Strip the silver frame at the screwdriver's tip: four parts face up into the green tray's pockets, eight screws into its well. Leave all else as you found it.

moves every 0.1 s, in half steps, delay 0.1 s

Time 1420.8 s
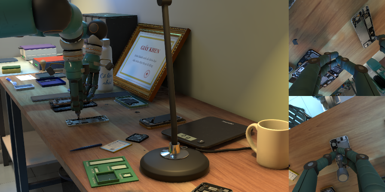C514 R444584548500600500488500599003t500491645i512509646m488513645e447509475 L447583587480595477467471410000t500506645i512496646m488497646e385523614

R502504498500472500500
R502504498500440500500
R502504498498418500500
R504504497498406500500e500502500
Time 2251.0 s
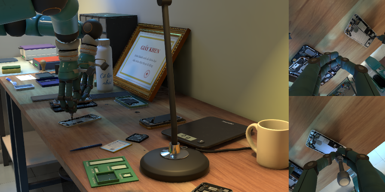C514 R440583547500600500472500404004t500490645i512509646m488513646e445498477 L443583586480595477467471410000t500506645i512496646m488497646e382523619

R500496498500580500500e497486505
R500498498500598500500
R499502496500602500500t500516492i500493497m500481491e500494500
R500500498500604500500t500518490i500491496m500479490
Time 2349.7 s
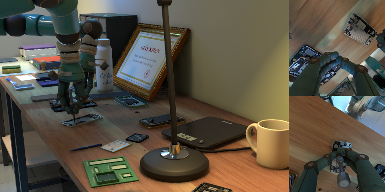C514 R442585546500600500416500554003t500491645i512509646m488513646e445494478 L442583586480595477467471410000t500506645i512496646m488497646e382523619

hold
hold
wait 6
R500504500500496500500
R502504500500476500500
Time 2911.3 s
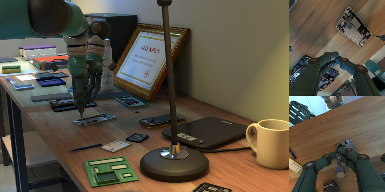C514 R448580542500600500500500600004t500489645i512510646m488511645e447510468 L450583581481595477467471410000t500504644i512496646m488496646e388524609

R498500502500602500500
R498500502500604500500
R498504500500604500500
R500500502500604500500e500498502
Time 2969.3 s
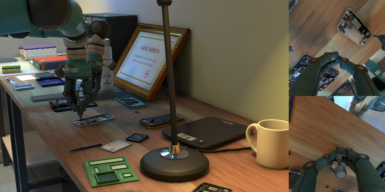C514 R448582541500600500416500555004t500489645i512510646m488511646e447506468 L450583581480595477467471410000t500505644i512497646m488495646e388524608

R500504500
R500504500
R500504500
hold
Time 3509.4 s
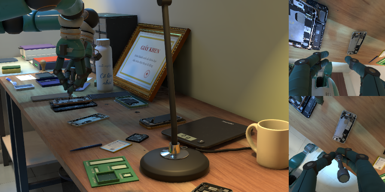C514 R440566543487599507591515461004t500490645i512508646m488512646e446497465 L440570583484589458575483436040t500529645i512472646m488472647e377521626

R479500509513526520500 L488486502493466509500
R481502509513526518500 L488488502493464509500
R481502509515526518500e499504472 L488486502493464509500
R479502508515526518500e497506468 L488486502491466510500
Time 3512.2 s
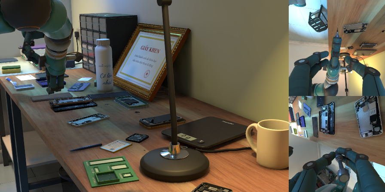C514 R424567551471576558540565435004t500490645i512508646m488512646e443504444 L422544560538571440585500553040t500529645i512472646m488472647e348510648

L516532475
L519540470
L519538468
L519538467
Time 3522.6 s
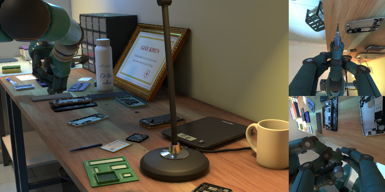C514 R425565549459569560537573442020t500481646i512518647m488519647e443510441 L430559547538570439584501553004t500509645i512487646m488489647e361519641

R500500500505498503500
hold
hold
hold
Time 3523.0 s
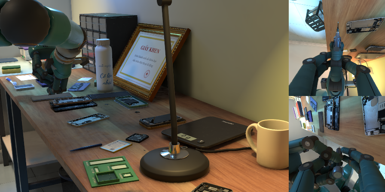C514 R425565549456566561535575444020t500481646i512518647m488519647e442511441 L430559547538570439584501553004t500509645i512487646m488489647e361519641

Rt500505500i500495500m500495500
hold
Rt500505500i500495500m500494500
Rt500505500i500500499m500494500
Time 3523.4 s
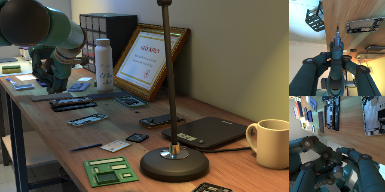C514 R425565549456566561535575444012t500486646i512515647m488514647e442511441 L430559547538570439584501553004t500509645i512487646m488489647e361519641

Rt500505500i500501500m500494500
Rt500501500m500497500
Rt500508496i500491497m500493496
Rt500515492i500486495m500488494
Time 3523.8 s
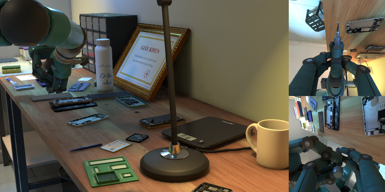C514 R425565549456566561535575444009t500488646i512515647m488512647e442511441 L430559547538570439584501553004t500509645i512488646m488489647e361519641

Rt500514493i500488496
Rt500515493i500488496m500488495
Rt500515493m500487495
Rt500515492m500487494
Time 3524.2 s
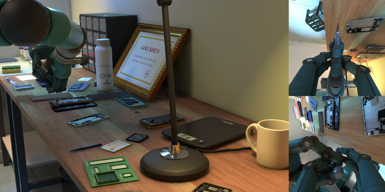C514 R425565549456566561535575444006t500489645i512513646m488511646e442511441 L430559547538570439584501553004t500509645i512488646m488489647e361519641

Rt500516492i500488495
Rm500487494
Rt500517492i500487495
Rt500517491m500486494
hold
Rt500509496i500493498m500493497
Rt500500501i500499500m500499500 Lm500507497
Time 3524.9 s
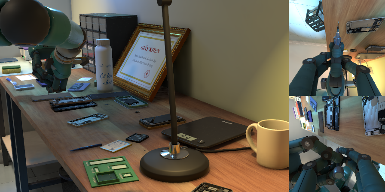C514 R425565549456566561535575444005t500489645i512513646m488510646e442511441 L430559547538570439584501553004t500509645i512488646m488489647e361519641

Rt500498500i500501500m500502500
Rt500497500i500503500m500503500
Rt500497499i500504499m500504499
Rt500495500i500505500m500506500
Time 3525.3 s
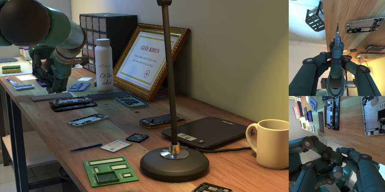C514 R425565549456566561535575444012t500486645i512516646m488514646e442511441 L430559547538570440584501553004t500509645i512488646m488490646e361519641

Rt500495500i500505500m500506500
hold
Ri500499500m500501500
Rt500499500i500498500
hold
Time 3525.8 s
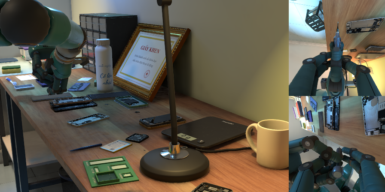C514 R425565549456566561535575444021t500481645i512519646m488519646e442511441 L430559547538570439584501553004t500509645i512488646m488490646e361519641

hold
hold
R502500500
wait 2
Rt500504500i500496500m500496500
hold
Rt500504500i500495500m500495500
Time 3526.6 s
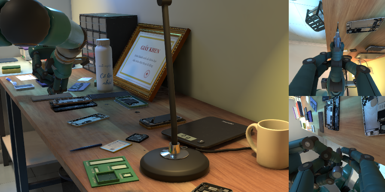C514 R425565549456566561535575444018t500482645i512517646m488517646e442511441 L430559547538570439584501553004t500509645i512488646m488490646e361519641

Rt500505500i500495500m500495500
Ri500495500m500495500
Rt500504500i500500499m500495500
Rt500504499i500496499m500497499
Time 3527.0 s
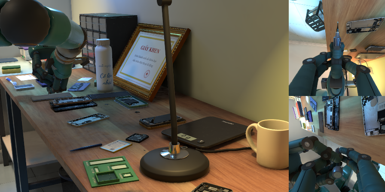C514 R425565549456566561535575444010t500487645i512513647m488513647e442511441 L430559547538570439584501553004t500509645i512488646m488490646e361519641

Rt500512494i500490496m500491496
Rt500515492i500486495m500488494
hold
Rt500515493i500487495m500487495
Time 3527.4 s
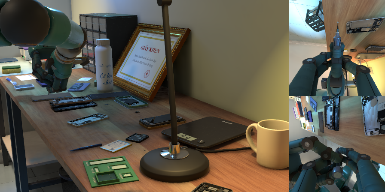C514 R425565549456566561535575444006t500489645i512512646m488512646e442511441 L430559547538570439584501553004t500509645i512488646m488490646e361519641

Ri500488495
hold
Rt500516493
hold
Rt500517492i500487495m500486494
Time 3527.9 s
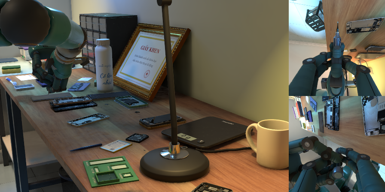C514 R425565549456566561535575444005t500489645i512511646m488511646e442511441 L430559547538570440584501553004t500509645i512488646m488490646e361519641

hold
Rt500517491i500486494
Rt500518491m500485493
Ri500485494 Lt500494497i500504498m500505498
Rt500519490m500484493 Lt500498499i500502499m500502499
Ri500485493 Lt500501500i500499500m500499500
Lt500502500i500498500m500498500
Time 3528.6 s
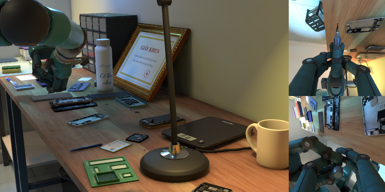C514 R425565549456566561535575444005t500489645i512511646m488511646e442511441 L430559547538570440584501554005t500510645i512487646m488489646e361519641

Rt500520490i500484493 Lt500503500i500497500m500497500
Rt500520489m500483492 Lt500504500i500496500m500496500
Lt500510500i500491500m500491500
Rt500521489 Li500494501
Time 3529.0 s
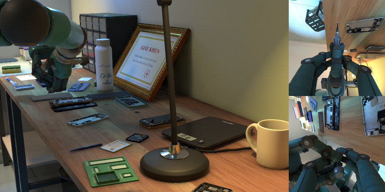C514 R425565549456566561535575444005t500489645i512511646m488511646e442511441 L430559547538570440584501553012t500514645i512483646m488486646e361519641

Li500497501
hold
hold
hold
hold
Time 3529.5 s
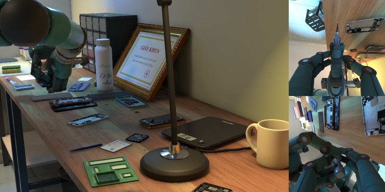C514 R425565549456566561535575444005t500490644i512511646m488511646e442511441 L430559547538570439584501553026t500522645i512479647m488479646e361519641

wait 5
Lt500507500i500493500m500493500
hold
Lt500506500
hold
hold
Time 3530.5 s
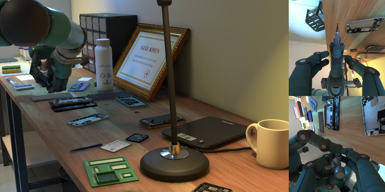C514 R425565549456566561535575444005t500490644i512511646m488511646e442511441 L430559547538570439584501553039t500529645i512472647m488472647e361519641

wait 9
L495492507e493486505
L489480518
L484468527
L481462532
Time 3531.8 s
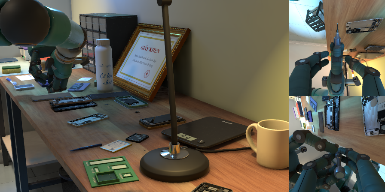C514 R425565549456566561535575444005t500490644i512511646m488511646e442511441 L428557550538570439584501554040t500529645i512472647m488472647e357516643

L479460534
L479460534
L479462534
L481464532
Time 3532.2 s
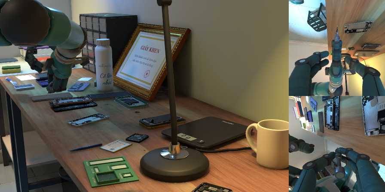C514 R425565549456566561535575444005t500490644i512511646m488511646e442511441 L424549556538570439584501554040t500529645i512472647m488472647e351513647

L485474523
L493488509
hold
hold
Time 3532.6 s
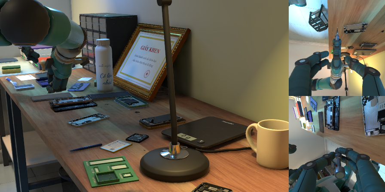C514 R425565549456566561535575444005t500490644i512511646m488511646e442511441 L421543561538570439585501553040t500529645i512472647m488472647e346510649

hold
R508500497491492493500 L503504506506514499500t500496500i500505500m500504500
R517502495482482487500 L504506512510528498500t500495500i500506500m500505500
R521502494479478483500e511472543 L506506513510534500500t500495500
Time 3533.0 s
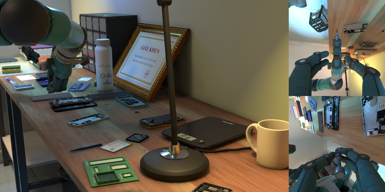C514 R426565549456568559538573443005t500490644i512511646m488511646e443511442 L421544561536571439587500550039t500528645i512473647m488473647e347510649

R521502494479476481500t500520489i500483492m500482491e511476543 L506506511510534500500t500495500i500506500m500505500
R521500492480476479500e509478541 L504506512512536498500t500495500i500506500m500505500e526506488
R519502491480478479500 L504506512512536498500t500495500i500506500m500505500e528504485
R521496492482478479500 L506502509510534496500t500495500i500506500m500505500e528498483
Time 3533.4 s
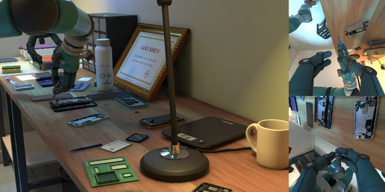C514 R431567547458582539557558441005t500489644i512511646m488511646e445506451 L422546564520576438596496526025t500522645i512480647m488479647e352513646

R519506493480478479500 L504510510510534496500t500495500i500506500m500505500
R519502493482478479500 L506508511511534494500t500495500i500506500m500505500
R519502493484476476500 L506506511511534494500t500495500i500506500m500505500
R519502493486476476500 L504506512509534494500t500495500i500506500m500505500
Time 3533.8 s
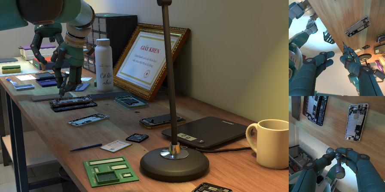C514 R436567544468593520576537447005t500489644i512511646m488511646e446501460 L423547567505581441600492497012t500515645i512488647m488485647e360513642

R519502493486478476500 L504506510509536494500t500495500i500506500m500505500
R517504493488478474500 L504506510509536494500t500495500i500506500m500505500
R517504491490478473500 L504506510509534492500t500495500m500505500
R513506492490476473500 L504506510509534492500t500495500m500505500
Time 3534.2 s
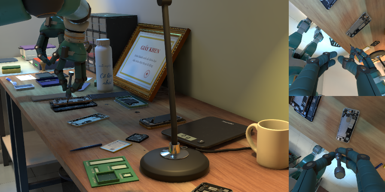C514 R440568543482598508588520457005t500489644i512511646m488511646e446498465 L423548569494584446596489474001t500510645i512493647m488490647e364513639

R513510494490478475500 L504506510507534491500t500499500i500502499m500501500
R511524494493486483500 L504508512507534491500t500496498i500504498m500503499
R512536496498492490500 L504508512507534491500t500492496i500507496m500506497
R508544497499496496500 L506506509507534491500t500487494i500510495m500510496
